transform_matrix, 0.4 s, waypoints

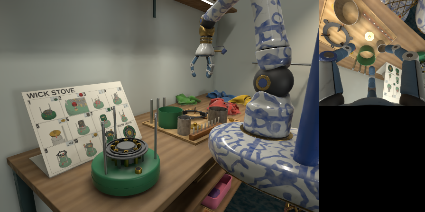R 403 -203 300, -1 4 -100, -3 100 4, 77, tips 0 -52 147, 38 22 147, -38 22 147. Base. Camera -51 717 394, 60 -76 -25, -78 -63 1
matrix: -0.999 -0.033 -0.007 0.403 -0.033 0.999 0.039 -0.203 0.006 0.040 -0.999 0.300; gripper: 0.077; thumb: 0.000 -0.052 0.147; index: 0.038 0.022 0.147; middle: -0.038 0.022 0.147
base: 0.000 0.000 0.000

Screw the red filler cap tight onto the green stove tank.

matrix: -1.000 0.000 0.000 0.455 0.000 1.000 0.000 -0.217 0.000 0.000 -1.000 0.246; gripper: 0.051; thumb: 0.000 -0.035 0.147; index: 0.027 0.016 0.147; middle: -0.027 0.016 0.147
